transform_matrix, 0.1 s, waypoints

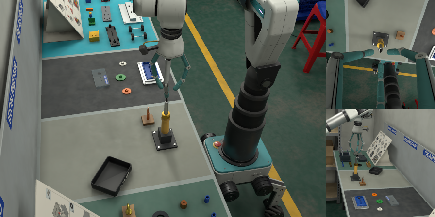R 418 176 244, 0 0 -100, -33 -94 0, 37, tips 0 -25 199, 22 13 199, -21 12 199. Camera 624 996 973, -17 -70 -69, -98 20 3
matrix: 0.945 -0.328 -0.002 0.418 -0.328 -0.945 -0.003 0.176 -0.001 0.004 -1.000 0.244; gripper: 0.037; thumb: 0.000 -0.025 0.199; index: 0.022 0.013 0.199; middle: -0.021 0.012 0.199

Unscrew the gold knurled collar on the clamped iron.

matrix: 0.791 -0.611 0.002 0.422 -0.611 -0.791 -0.001 0.175 0.002 0.000 -1.000 0.224; gripper: 0.040; thumb: 0.000 -0.028 0.200; index: 0.024 0.014 0.199; middle: -0.025 0.014 0.200
